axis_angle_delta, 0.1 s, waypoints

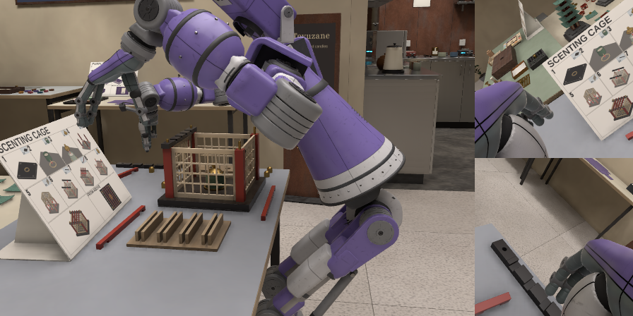R 587 -285 99, 0 0 -100, 33 -94 0, 36, tips 14 21 125, 24 73 125, 6 73 126, -10 40 66. L 368 440 326, 0 0 -100, -100 0 0, 96, tips 15 12 123, 21 -106 124, 4 -106 125, -13 -107 122. Base. Camera -21 1302 481, 17 -95 -25, -99 -17 -2

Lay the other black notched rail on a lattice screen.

right position: 0.7 -1.8 -1.1; rotation: -0.05 0.00 -1.00 5.9; gripper: 3.6; thumb: 0.0 0.0 0.0; index: 0.0 0.0 0.1; middle: 0.0 0.1 0.0; ring: 0.0 0.0 0.0
left position: 0.0 0.0 -0.1
base: 0.0 0.0 0.0
